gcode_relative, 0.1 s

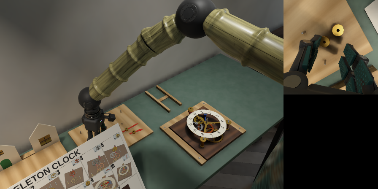R 803 146 62, 0 0 -100, -65 76 0, 50. Base. Camera 79 381 918, 65 -41 -64, -56 -83 -3

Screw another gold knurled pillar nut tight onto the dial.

G91 G1 X0.5 Y-0.7 Z0.3 A0.0 B0.0 C0.7 S49.7
